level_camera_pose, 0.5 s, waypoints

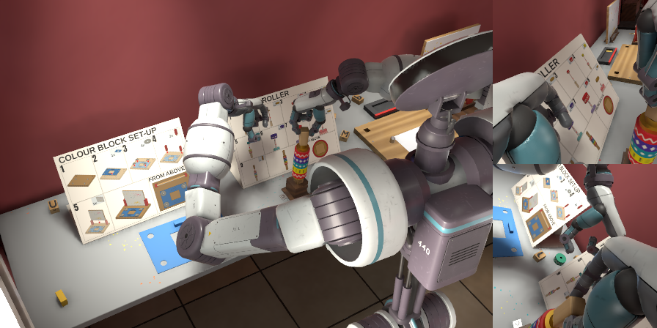R 215 1179 1379, 0 100 0, -96 0 30, 8, tips 20 40 152, 25 81 154, 9 56 79. L 77 1226 1419, 39 91 -15, -35 0 -94, 34, tips 24 -21 138, 23 -95 140, 9 -54 92. Base. Camera 1467, 1 70 72, 100 -2 0
R554795595500600500404500530008t500500500i500500500m500500500 L519806605539591485465500406034t500500500i500500500m500500500 B500500500

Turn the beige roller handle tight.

R554795595500600501452499588000t506526491i503475491 L519807605t499500500
